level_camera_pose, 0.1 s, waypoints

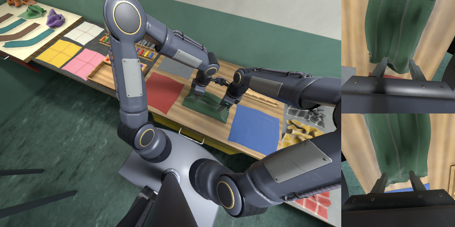R 281 563 297, 0 100 0, 55 0 83, 55. L 149 563 360, 0 100 0, -33 0 -95, 55. Base. Head 30 66. Camera 1463, 0 91 40, 100 0 0
R570641324500600500555500583055 L537641340500600500467500405055 B500500500 E500500

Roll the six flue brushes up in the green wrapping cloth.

R579642331500600500572500569055 L537642351500600500489500401055
